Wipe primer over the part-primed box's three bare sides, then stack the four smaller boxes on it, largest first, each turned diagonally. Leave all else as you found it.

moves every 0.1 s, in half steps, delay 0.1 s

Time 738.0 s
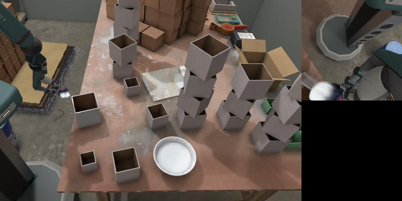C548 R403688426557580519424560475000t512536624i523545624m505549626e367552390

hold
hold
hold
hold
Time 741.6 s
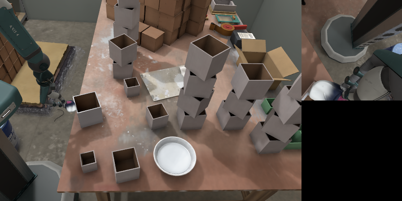C548 R411699416557580519424560474000t512536624i523545624m505549626e378558394

R510574492
R505594496
R503602499
R504596498
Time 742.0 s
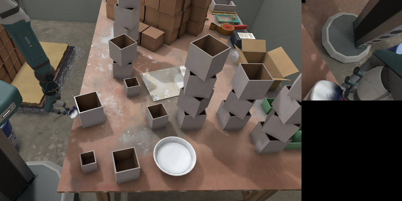C548 R413714415557580519424560474000t512537624i523545624m505549626e389569402

R512566479
R519532462
R509510465
R494496481
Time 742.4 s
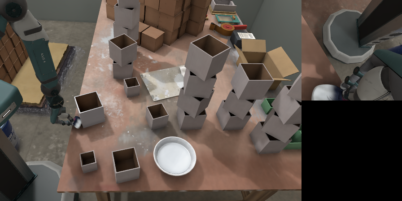C548 R415728411557580519424560474000t512537624i523545624m505549626e400581407

R486464493
R486428495
R491410499
R496408502
